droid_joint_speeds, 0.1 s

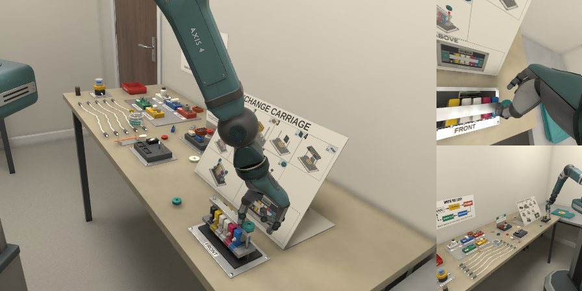R joints 87 62 91 3 0, 106 -575 92, -1 23 -97, 5 -97 -23, 33, tips 14 12 125, 15 76 125, 6 44 74. Torso joints 836. Base. Camera -479 -528 541, 90 8 -42, 12 -99 7

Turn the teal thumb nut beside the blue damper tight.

[0.03, 0.08, -0.20, 0.12, -0.02, 0.82, 0.005, 0.015, 0.002, 0.000, 0.000, 0.000, 0.000, 0.000, 0.000, 0.000, 0.000, 0.000, 0.00]
